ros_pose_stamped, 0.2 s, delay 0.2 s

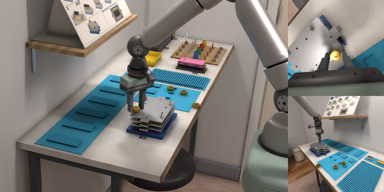R 548 -25 82, 0 0 -100, 58 82 0, 36. Camera 67 1387 839, 28 -86 -43, -94 -33 5
pose: {position: {x: 0.5483, y: -0.0248, z: 0.0817}, orientation: {x: 0.302, y: 0.953, z: -0.001, w: 0.000}}
gripper: {position: 0.0358}

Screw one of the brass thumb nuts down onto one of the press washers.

pose: {position: {x: 0.5480, y: -0.0249, z: 0.0808}, orientation: {x: 0.161, y: 0.987, z: -0.001, w: 0.000}}
